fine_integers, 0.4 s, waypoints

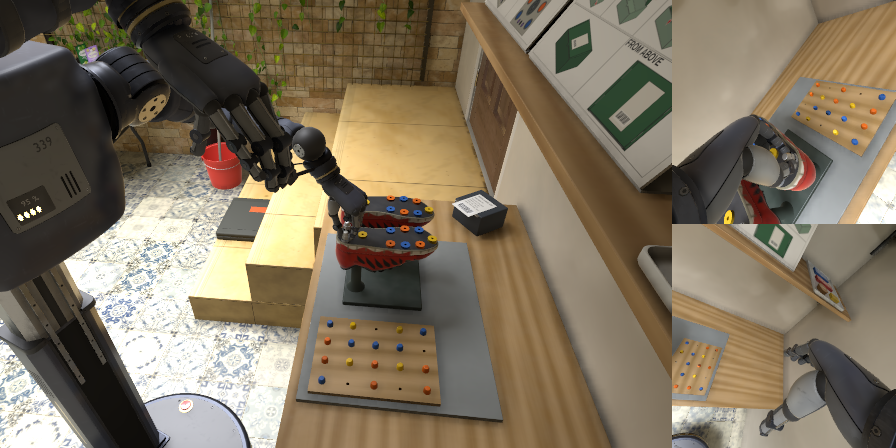R 438 56 613, 0 0 -100, 100 0 0, 96, tips 15 -12 123, 21 106 124, 4 106 125, -13 107 122, -28 104 102. L 392 436 215, 0 0 -100, -100 8 0, 2, tips 19 -35 124, 16 -60 125, 7 -45 63, -10 -42 56, -22 -42 51. Base. Camera 718 -269 843, -35 71 -61, 89 45 0
43816,5557,61279,22206,22221,-15,9600,1493,-1205,12306,2112,10565,12424,394,10632,12532,-1255,10668,12163,-2816,10435,10223,39203,43558,21543,-21262,23079,-35,223,1930,-3518,12402,1604,-5959,12527,683,-4523,6295,-1027,-4198,5645,-2165,-4151,5126,0,0,0

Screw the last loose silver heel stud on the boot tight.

43812,5493,61254,22207,22225,-5,9600,1492,-1201,12307,2112,10562,12425,393,10631,12533,-1256,10666,12164,-2816,10434,10224,39210,43542,21525,-18098,25614,-37,0,1675,-6135,11293,2060,-3254,11246,680,-4531,6295,-1008,-4349,5593,-2152,-4146,5052,15,16,-5
